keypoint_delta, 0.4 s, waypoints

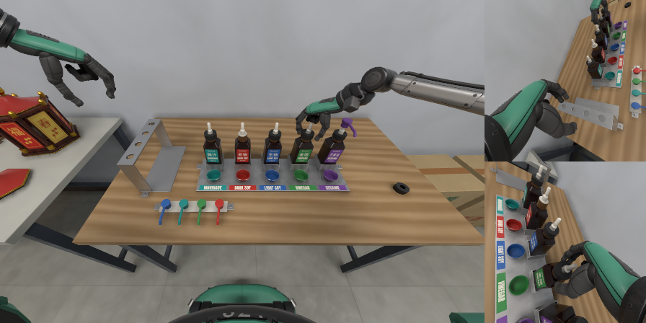R 229 342 448, 0 100 0, -75 0 66, 45, tips 15 17 125, 24 77 125, 6 77 126, -10 40 66, -21 40 59. L -369 185 392, 0 100 0, -73 0 -69, 52, tips 15 -13 124, 24 -80 125, 6 -80 125, -10 -40 66, -22 -39 60. Base. Head 0 41. Camera 518, 0 73 68, 100 0 0

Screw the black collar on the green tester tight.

R498500501512500550489500450t500500500i500500500m500500500l500500500 L500500500497499497504500503t500500500i500500500m500500500r500499500l500500500 B500500500
